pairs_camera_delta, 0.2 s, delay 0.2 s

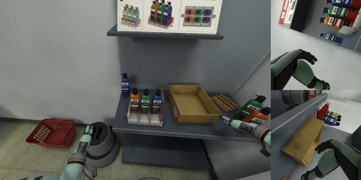R 507 156 559, 33 -15 93, -92 -29 28, 71, tips 13 -3 104, 18 81 105, 4 81 105. L -235 225 524, -30 3 95, -23 97 -10, 65, tips 12 0 104, 18 -78 105, 3 -78 105. Base. Head -11 38. Camera 1437, 1 -75 -67

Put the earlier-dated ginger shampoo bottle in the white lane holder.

R: position x=+100 y=+14 z=-18 rotation rx=-2.1 ry=+8.7 rz=+7.0 grip=-1 thumb thumb_x=+0 thumb_y=+1 thumb_z=+0 index index_x=+0 index_y=+0 index_z=+0 middle middle_x=+0 middle_y=+0 middle_z=+0 | L: position x=+0 y=+0 z=+0 grip=+1 thumb thumb_x=+0 thumb_y=+0 thumb_z=+0 index index_x=+0 index_y=+0 index_z=+0 middle middle_x=+0 middle_y=+0 middle_z=+0 | base forward=+0 left=+0 turn_left=+0.0
